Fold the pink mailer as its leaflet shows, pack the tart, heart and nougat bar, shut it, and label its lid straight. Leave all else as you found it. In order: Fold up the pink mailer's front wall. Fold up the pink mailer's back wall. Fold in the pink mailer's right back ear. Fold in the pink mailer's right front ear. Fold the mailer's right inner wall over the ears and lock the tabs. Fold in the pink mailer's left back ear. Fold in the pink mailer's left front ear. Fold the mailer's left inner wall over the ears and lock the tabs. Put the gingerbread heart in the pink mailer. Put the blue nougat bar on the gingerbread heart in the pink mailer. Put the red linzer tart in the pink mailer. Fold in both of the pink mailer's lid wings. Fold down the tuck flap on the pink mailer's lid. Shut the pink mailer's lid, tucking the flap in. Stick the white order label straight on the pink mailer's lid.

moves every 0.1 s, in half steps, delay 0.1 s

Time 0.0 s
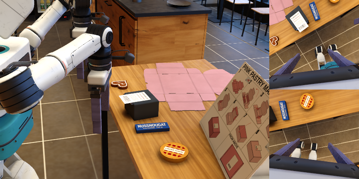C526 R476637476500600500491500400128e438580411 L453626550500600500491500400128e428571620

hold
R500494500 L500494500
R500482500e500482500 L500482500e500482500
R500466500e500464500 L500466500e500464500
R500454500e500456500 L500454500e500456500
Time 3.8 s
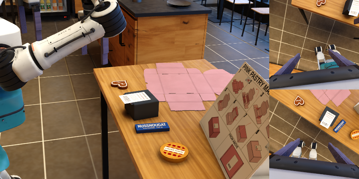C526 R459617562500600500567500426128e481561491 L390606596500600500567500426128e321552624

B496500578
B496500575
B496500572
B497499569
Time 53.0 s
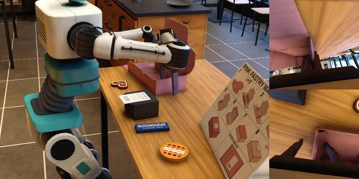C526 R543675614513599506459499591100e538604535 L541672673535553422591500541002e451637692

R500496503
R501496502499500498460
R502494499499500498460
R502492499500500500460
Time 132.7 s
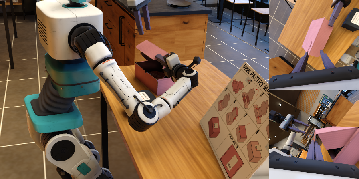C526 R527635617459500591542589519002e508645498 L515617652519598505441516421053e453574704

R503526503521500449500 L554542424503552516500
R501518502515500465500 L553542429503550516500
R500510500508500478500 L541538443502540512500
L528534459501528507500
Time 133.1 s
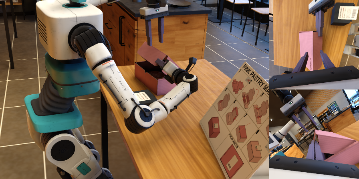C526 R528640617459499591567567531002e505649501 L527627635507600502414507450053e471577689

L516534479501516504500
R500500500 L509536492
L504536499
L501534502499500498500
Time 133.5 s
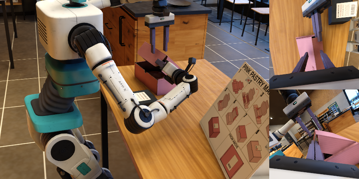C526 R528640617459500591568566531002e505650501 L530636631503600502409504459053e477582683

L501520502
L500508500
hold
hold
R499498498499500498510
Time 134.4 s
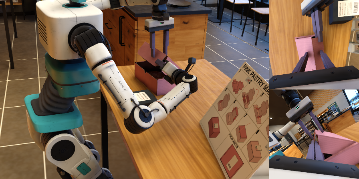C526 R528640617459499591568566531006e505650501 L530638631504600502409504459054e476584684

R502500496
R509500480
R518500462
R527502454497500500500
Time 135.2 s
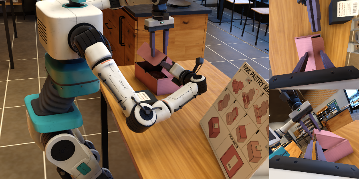C526 R535640607458508591571565527012e508644497 L530638631503600502409504459053e476584684

R584514524451494475500
R590514525450494474500
R590514525452494472500
R581518529457496476500
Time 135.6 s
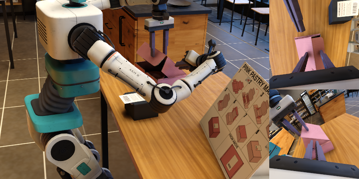C526 R553643612458544579581558510012e526631511 L530638631503600502409504459053e476584684

R569526540464498481500
R548542556476498486500
R530556568488500492500
R511562571
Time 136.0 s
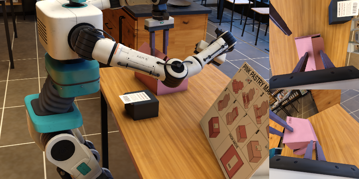C526 R568649621464569563588547499012e536618532 L530638631503600502409504459053e476584684

R496560565
R486558555502500499500
R479552543
R476536527e493518501
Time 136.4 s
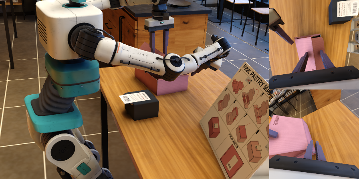C526 R568662634465571561589546498012e534619546 L530638631503600501409504459053e476584684

R479520512 L504506502502500496500
R490506503 L501514502505500488500
L498522501511498478500
L500526500513498474500e487498519
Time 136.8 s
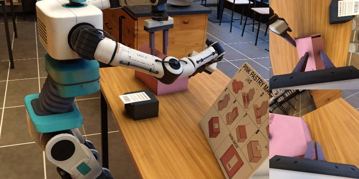C526 R564667638466571562589545498012e533622545 L530639631507600503409508459053e476584685

L500528500511500473500e489494514
L500528500511500473500e492500512
L500528500511500473500
L498528501513500474500
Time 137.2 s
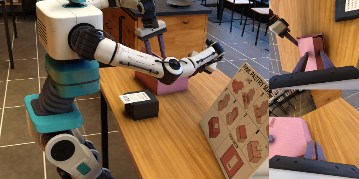C526 R564667638466571562589545498012e533622545 L529644631526596512413529460053e474583688

L497528500511500476500
L497528500511500478500
L497524500508498481500
L496520498504498492500
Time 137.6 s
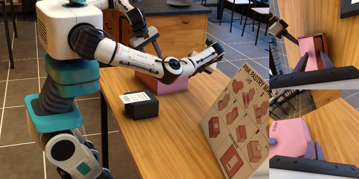C526 R564667638466571562589545498012e533622545 L527650630542588519419547464053e474585688

L493516498498500504500
L493512498491500523500
L490512498483500540500
L488514495478500546500
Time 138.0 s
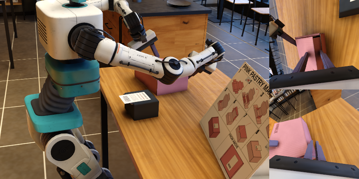C526 R564667638466571562589545498012e533622545 L525653629535592516416538462053e474587688

L489520493479500543500
L492526496486500530500
L495528497493500516500
L496526498498500507500
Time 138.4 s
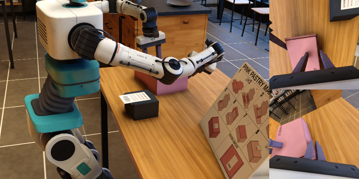C526 R564667638465571562589545498012e533622545 L524656628510599504410511459053e474591688

L497520500500500503500
hold
L500504500
hold
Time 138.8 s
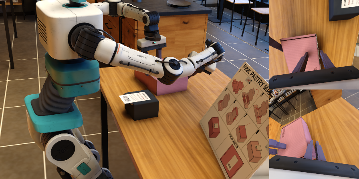C526 R564667638465571562589546498012e533622545 L523660628507600503409507459053e475593687

hold
R513490494500500500514 L500478500500500500460
R527476486 L500452503500498500460
R533456471 L494446515499492498460
R531442456 L488456533499482498500e476472530
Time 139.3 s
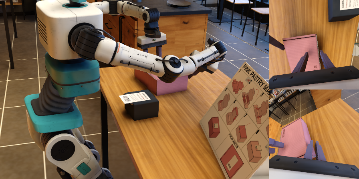C526 R567665637465571562589546498012e534620546 L523655628507600503409507458053e475591687

R525424458 L477470560497468497462
R517416470 L469484585495452494500
R509426485 L461490604494440492500
R502448496 L457492612494434492500
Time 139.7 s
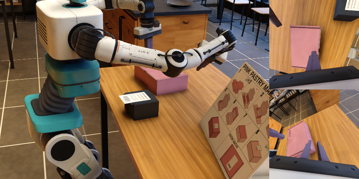C526 R573649628465571562589545498026e536612542 L518648641510599503423509437000e465588698

R500474500 L457492612494434492500e400498567
R500492500 L457492612494432492500
L457490612494432492500
L457490612495434494500
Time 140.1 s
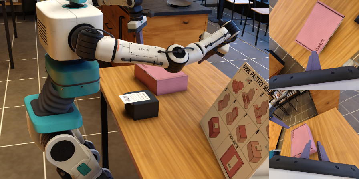C526 R573641628465571562589545498026e537609542 L509646666515599504465509407000e443588713

L461490610495436494500
L465490599495442494500
L471494575496458495500
L482496551500474497500
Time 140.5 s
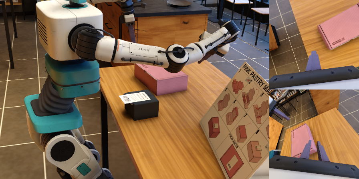C526 R573641628465571562589546498026e537609542 L499643692519598507517504402000e418591720

L492498525502486499500
R500500500 L498500507
hold
hold
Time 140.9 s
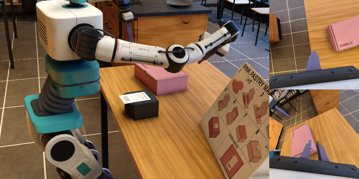C526 R573641628465571562589546498026e537609542 L497643697519598509526504404000e416591720

B498500495
B494500482
B488500465
L500498497 B483501450
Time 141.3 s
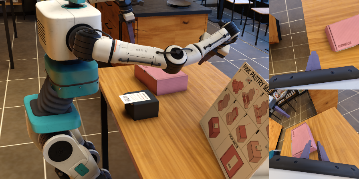C526 R573642622467571563589546495026e535609539 L500643694519598508522504403000e419591720

R499500496 L500498497 B481501442
R500500497 L502500499 B481501442
B483501450
B487501463
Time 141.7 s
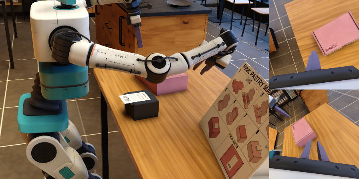C526 R570642592479571568587546479026e519609518 L510643676520598505505504400000e435591716

B494500481
R501502504 L500500503
R501502504 L500502503
Le494492502
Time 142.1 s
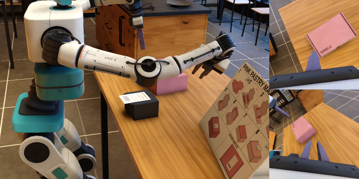C526 R568642584482571569585546475026e511609511 L513643670520598504500504400000e441591714

hold
L500498500
hold
hold
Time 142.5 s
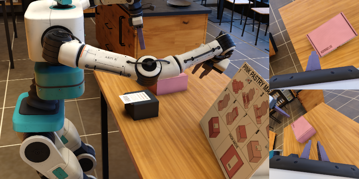C526 R568641584482571568586546475026e511609511 L512643671520598504500504400000e440590714

R496500498
R480502491501504507500
R457504479501506514500
R427508461505510522500
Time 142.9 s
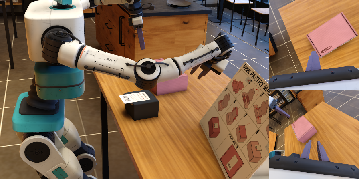C526 R564642583481570569583549474026e510611509 L512643671521598504500504400000e440590714

R401510452507514531500
R388512445506516536500
R381512443507516541500e421544394
R378512442509516539500
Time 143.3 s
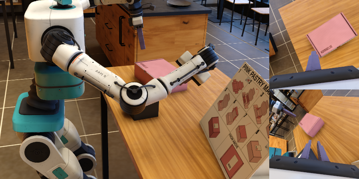C526 R539645570473560575563570466026e495625483 L512643671521598504500504400000e440590714

R379512441509516539500
R379512441507516541500
R379510441507516541500
R385510444508516538500e391446411
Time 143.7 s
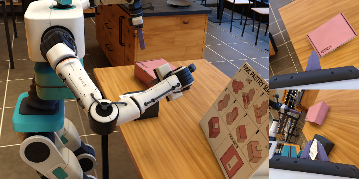C526 R516647559469549581539585464026e478628466 L512643671521598504500504400000e440590714

R397510450507514533500
R423506462506510526500
R450504474504506517500
R476504486
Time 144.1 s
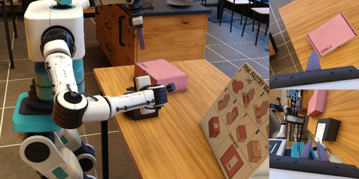C526 R495649549467539586516592465026e457613449 L512643671521598504500504400000e440590714

hold
hold
hold
hold
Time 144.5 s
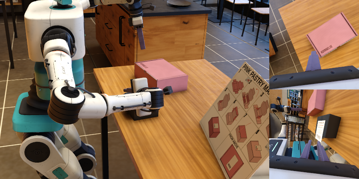C526 R494649548467538587514593465026e455608448 L512643671521598504500504400000e440590714

R501514502512500505500
R503530503523500509500
R504542502530500512500
R503544503533500512500
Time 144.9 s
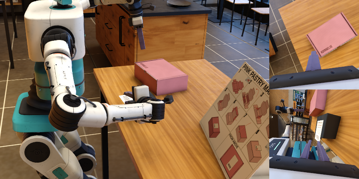C526 R494654548465525590509597476026e455615449 L512643671521598504500504400000e440590714

R497534513523500509500
R492518522512500505500
R490508526
R490506526
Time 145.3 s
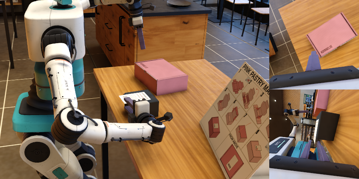C526 R493660551464509593503600492026e455629455 L512643671521598504500504400000e440590714

R492502525
R493502523
R496500514
R498500504
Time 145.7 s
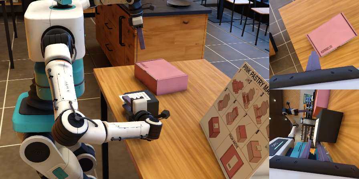C526 R491660557464509593503600492026e455631456 L512643671521598504500504400000e440590714

hold
hold
R500500500500500500474
hold
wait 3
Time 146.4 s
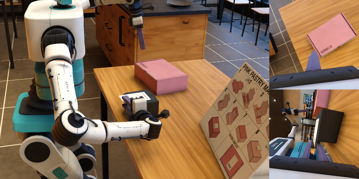C526 R491660557464509593503600491000e455631456 L512643671521598504500504400000e440590714

hold
hold
hold
R500484500 L514494489500500503500
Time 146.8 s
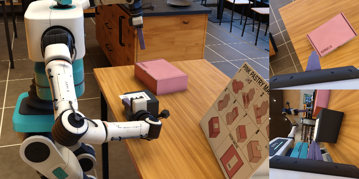C526 R491660557464509593503600491000e455631456 L512643671521598504500504400000e440590714

R500466500 L531488475499500506500
R500452500 L552482460498500510500
R501442502 L569474449497500513500
R506442511 L580470440499500514500
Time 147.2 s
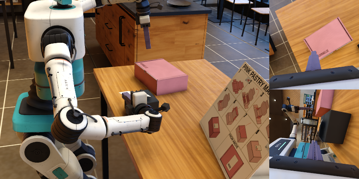C526 R491652557464509593503600491000e455628454 L521640664515599503500503400000e450588709

R515448524 L585468436499500514500
R526466551e536526525 L581470439497500513500
R536486576503498500500e555552548 L571474445498500510500
R546494591 L554480461498500507500
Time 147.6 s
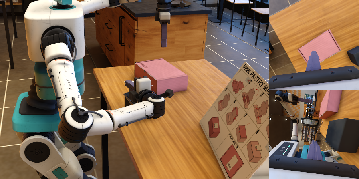C526 R495643566464509593503600491000e459628456 L539633650503600501500501400000e473583691

R550496599500498500500 L535488477499500506500
R551496603 L517494489
R552498605500498500500
R554498603 L501500502
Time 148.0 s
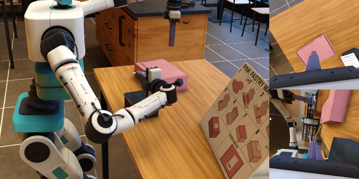C526 R508642591461508592503600493000e479642478 L545631645499600500500500400000e481581679

R554498603499500498500
R552498602499500498500
R552498602500500500500e557490598
R552500602498500501500
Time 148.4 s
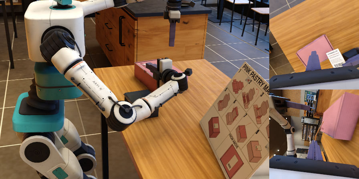C526 R517641611459508591504600493000e490643495 L546631645500600500500500400000e481581679

R550500596498500501500
R538500575499500498500
R526502551
R516502526500502500500
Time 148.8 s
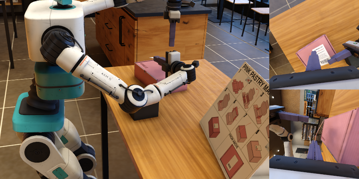C526 R527640630457509590504600492000e499638517 L546631646500600500500500400000e481581680

hold
hold
hold
hold
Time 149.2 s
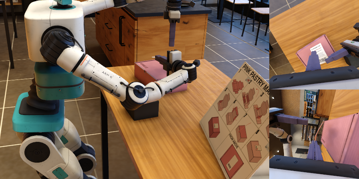C526 R528640632458509590504600492000e500637521 L546631645500600500500500400000e481581680

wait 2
R500518500 L504516502
R500536497 L508534504
R497544497 L511550504e500516503
R493542498 L514558504
